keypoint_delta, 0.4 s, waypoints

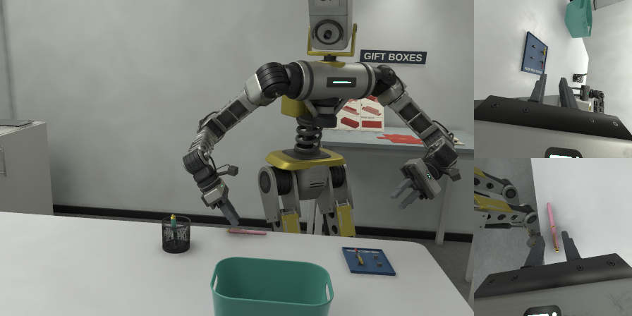R 10 482 1158, 57 82 -3, -6 0 -100, 34. L 460 380 1085, -73 51 -46, -61 -79 10, 26. Base. Camera 528, 1 25 97, 100 -3 0

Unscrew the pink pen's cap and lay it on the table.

R510528499501499498500499498 L500500500500500500500500500
